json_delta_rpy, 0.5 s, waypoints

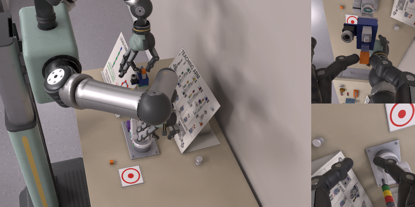R 419 -255 199, -1 0 -100, -97 25 1, 31, tips 0 -25 145, 23 98 133, 0 24 147, -23 101 131. L 362 -144 475, -3 -22 -97, 100 -1 -3, 15, tips 0 19 143, 23 -78 145, 0 -14 144, -23 -87 141. Base. Camera 60 -1238 1432, 22 67 -71, 96 -28 3

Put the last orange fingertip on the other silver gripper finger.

{"right": {"position": {"x": -0.3, "y": -0.3, "z": 0.0}, "rotation": {"roll": -0.1, "pitch": 0.0, "yaw": 0.0}, "thumb": {"thumb_x": 0.0, "thumb_y": 0.1, "thumb_z": -0.5}, "index": {"index_x": 0.0, "index_y": 4.2, "index_z": -4.1}, "middle": {"middle_x": 0.0, "middle_y": -0.1, "middle_z": 0.0}, "ring": {"ring_x": 0.0, "ring_y": 3.2, "ring_z": -3.2}}, "left": {"position": {"x": 9.4, "y": 66.9, "z": 2.1}, "rotation": {"roll": 1.5, "pitch": -0.4, "yaw": 0.1}, "grip": 0.16, "thumb": {"thumb_x": 0.0, "thumb_y": 0.5, "thumb_z": 1.5}, "index": {"index_x": 0.0, "index_y": -15.7, "index_z": -9.6}, "middle": {"middle_x": 0.0, "middle_y": -4.7, "middle_z": 2.1}, "ring": {"ring_x": 0.0, "ring_y": -8.6, "ring_z": -6.1}}, "base": {"forward": -0.1, "left": 0.0, "turn_left": 0.0}}
